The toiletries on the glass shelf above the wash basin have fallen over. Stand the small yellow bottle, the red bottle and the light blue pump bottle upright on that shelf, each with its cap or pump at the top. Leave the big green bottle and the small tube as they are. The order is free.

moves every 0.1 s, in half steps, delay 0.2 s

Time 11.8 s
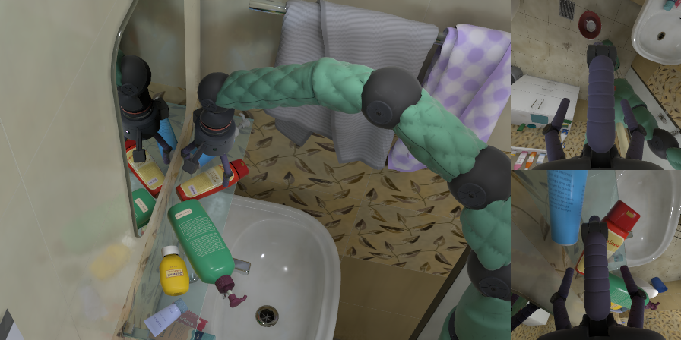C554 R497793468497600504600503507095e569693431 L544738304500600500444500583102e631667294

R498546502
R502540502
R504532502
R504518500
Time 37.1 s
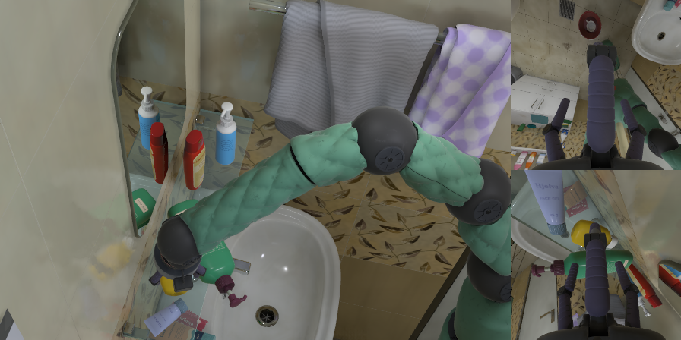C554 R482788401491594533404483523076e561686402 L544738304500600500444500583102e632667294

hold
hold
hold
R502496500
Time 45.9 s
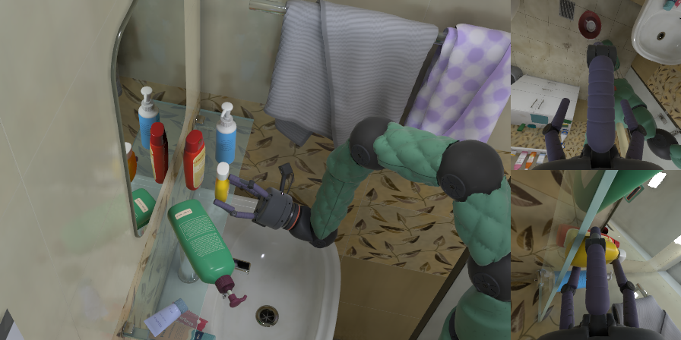C554 R505796458410461517502456410064e574734442 L544738304500600500444500583102e631667294

R504502500500500498513
hold
hold
hold
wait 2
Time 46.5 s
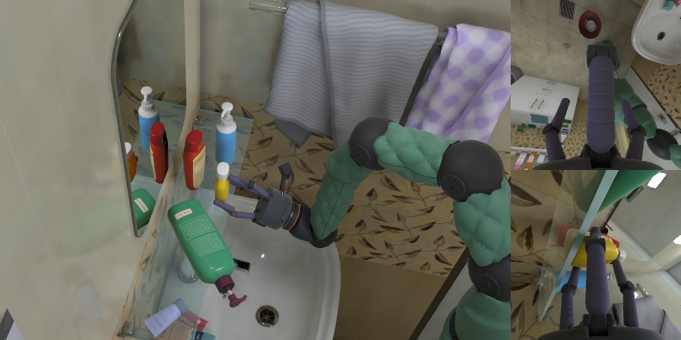C554 R505797458409461517502455411071e574734442 L544738304500600500444500583102e631667294

hold
hold
R512496497
R524496494
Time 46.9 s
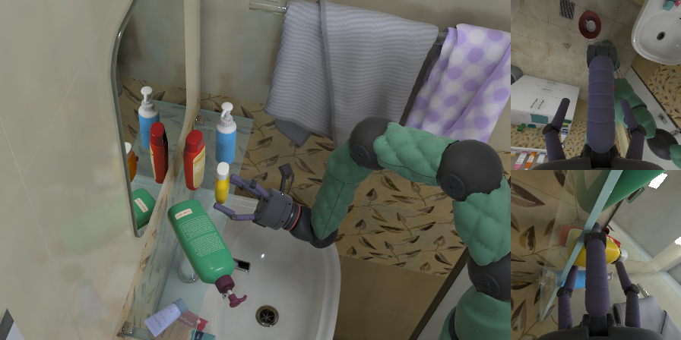C554 R505797458409462517502455411077e574734442 L544738304500600500444500583102e631667294

R544496492
R559494489e532498495
R568488476e541494483
R568476454e543482466 Le494504502
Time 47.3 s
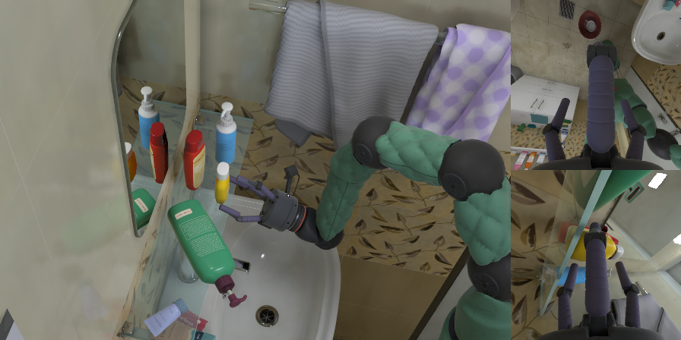C554 R510797457409462517502455411077e577733442 L544738304500600500444500583102e631667294

R555464441e539470457
R539466437e530470453
R524470450e521476462
R512480471 Le496498500
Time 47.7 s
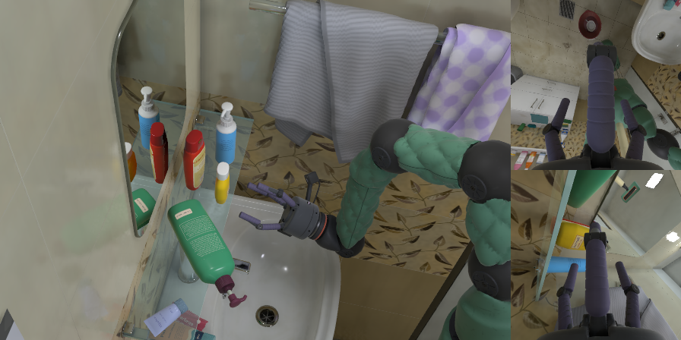C554 R520793448409462518501455411077e584729435 L544738304500600500444500583102e631668294

hold
hold
hold
R504496500
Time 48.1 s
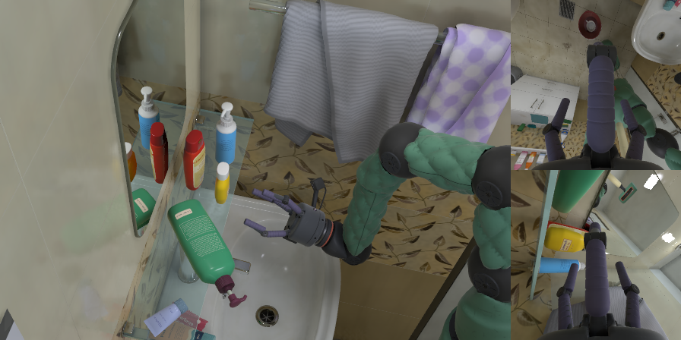C554 R521791444409462517502455411077e585727433 L544738304500600500444500583102e631667294

hold
hold
hold
hold
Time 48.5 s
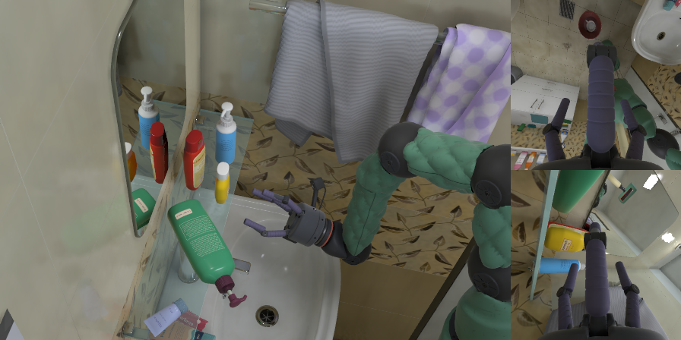C554 R521791444409462517502455410077e585727433 L544738304500600500444500583102e631667294

hold
hold
hold
hold
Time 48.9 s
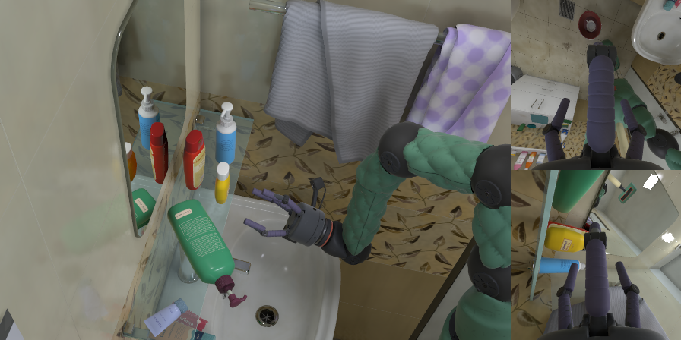C554 R521791444409462517502455411077e585727433 L544738304500600500444500583102e631667294

hold
hold
hold
hold
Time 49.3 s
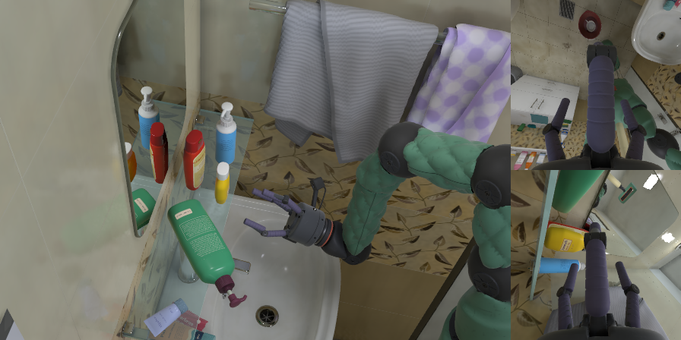C554 R521791444409462517502455410077e585727433 L544738304500600500444500583102e631667294

done
